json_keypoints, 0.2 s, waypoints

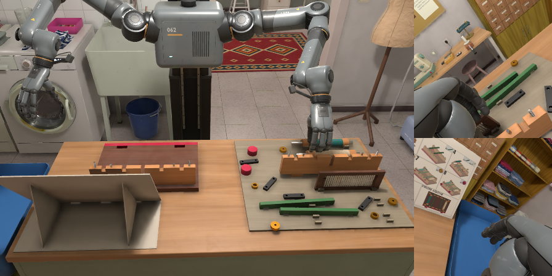R 424 -509 225, 0 0 -100, 91 -42 0, 96, tips 17 -13 122, 29 106 123, 6 107 125, -18 107 121. L 575 413 159, 0 0 -100, -100 2 0, 32, tips 17 -22 124, 26 -71 125, 6 -71 124, -15 -71 121. Base. Camera 1449 18 839, -80 4 -60, 4 100 1
{"right": {"points": [423.6, -508.7, 344.9, 371.4, -484.6, 224.6, 476.5, -533.8, 225.1], "thumb": [16.9, -12.7, 121.9], "index": [29.1, 106.0, 123.5], "middle": [5.6, 107.0, 124.6], "ring": [-18.0, 106.8, 121.1]}, "left": {"points": [574.6, 413.4, 278.7, 549.0, 413.8, 158.6, 600.9, 412.8, 158.7], "thumb": [17.2, -22.5, 123.5], "index": [25.7, -70.9, 124.9], "middle": [5.6, -70.9, 124.2], "ring": [-14.7, -71.1, 120.7]}, "base": [0.0, 0.0, 0.000]}

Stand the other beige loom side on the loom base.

{"right": {"points": [424.1, -509.0, 344.5, 371.9, -485.0, 224.3, 476.9, -534.2, 224.7]}, "left": {"points": [572.4, 461.5, 263.5, 546.9, 461.7, 143.4, 598.7, 461.2, 143.6], "thumb": [17.2, -22.6, 123.5], "index": [25.2, -70.9, 124.9], "middle": [5.6, -71.0, 124.2], "ring": [-14.8, -71.1, 120.6]}}
